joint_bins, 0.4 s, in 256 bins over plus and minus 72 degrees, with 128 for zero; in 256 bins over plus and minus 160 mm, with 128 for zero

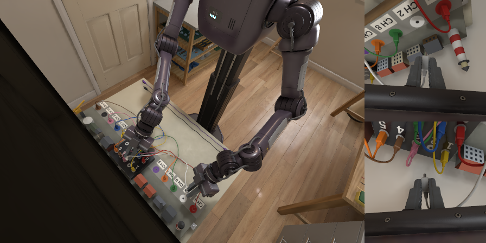R joints 32 -5 -49 57 16 -53 13, 654 43 961, 65 2 -76, -29 93 -23, 11. L joints 3 32 -4 86 -39 -35 18, 574 319 950, 60 -15 -78, 49 84 22, 11. Torso joints 924. Base. Camera 738 342 1661, -45 -32 -84, -70 71 10

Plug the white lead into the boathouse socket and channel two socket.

125 124 151 119 106 142 133 0 141 124 129 98 114 144 128 0 128 128 128 128
